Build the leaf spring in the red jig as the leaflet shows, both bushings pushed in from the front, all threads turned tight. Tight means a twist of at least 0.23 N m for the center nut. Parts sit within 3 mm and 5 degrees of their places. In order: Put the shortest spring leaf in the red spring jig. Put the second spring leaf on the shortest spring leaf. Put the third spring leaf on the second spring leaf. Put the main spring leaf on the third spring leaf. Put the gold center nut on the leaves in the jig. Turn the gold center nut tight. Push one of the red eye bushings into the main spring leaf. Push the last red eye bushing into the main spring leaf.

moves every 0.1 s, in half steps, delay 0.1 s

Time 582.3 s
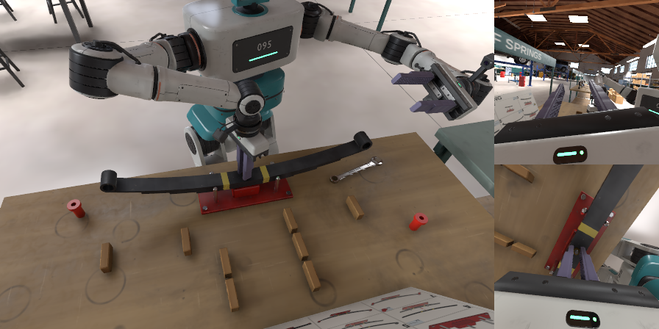C549 R505668385499600500445499584016e435577370 L585589376412475460467472590062e627616475

hold
R502500499500498500522
hold
hold
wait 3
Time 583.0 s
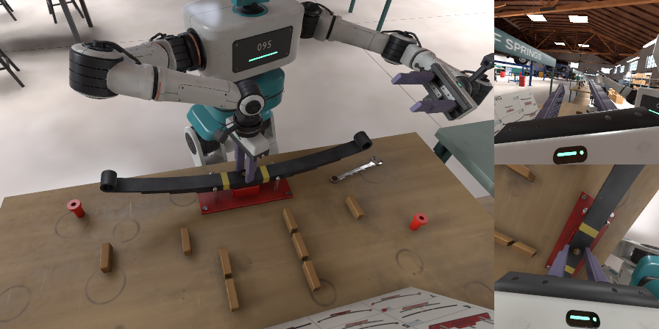C549 R505668384499600500444499583038e436577370 L585589376412475460467472590062e627616475

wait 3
R500500500500494500500
R500500500500462500500
R500500500500428500500
R502500499500412500500
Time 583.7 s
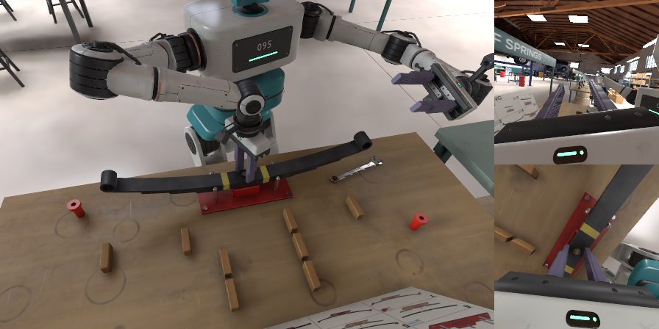C549 R505668384499600500434499575038e435577370 L585589376412475460467472590062e627616475

R502500499500408500500
R503500501500410500500e498506497
R501500502502416499462
R500500500500448500500
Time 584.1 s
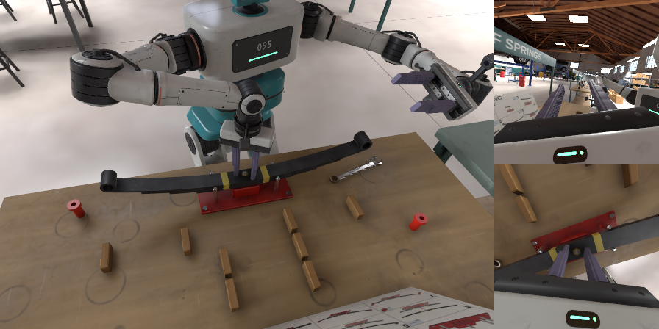C549 R505668384499600499401499517038e435580369 L585589376412475460467472590062e627616475

R500500500500482500500
hold
hold
R502500499
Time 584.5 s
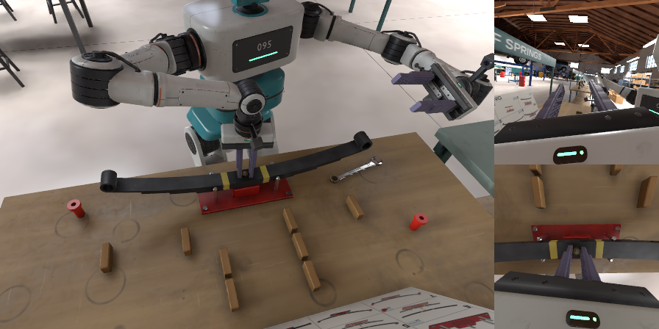C549 R505668385499600499400499493016e435581368 L585589376412475460467472590062e627616475

hold
hold
R502500499499508498500
R502500499499516498500
R502500499500522500500
